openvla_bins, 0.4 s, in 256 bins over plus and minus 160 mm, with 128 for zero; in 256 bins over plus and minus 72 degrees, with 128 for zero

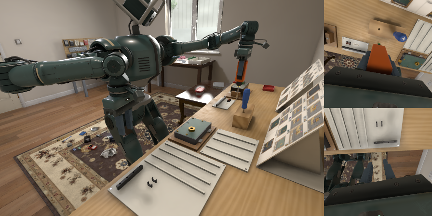R -120 67 547, 4 91 42, -46 39 -80, 30. L 414 -188 864, 2 91 42, -57 36 -74, 42. Base. Camera 454, -3 -91 -42

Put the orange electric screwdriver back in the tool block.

128 128 128 128 128 128 69 161 142 118 128 128 128 74 128 128 128
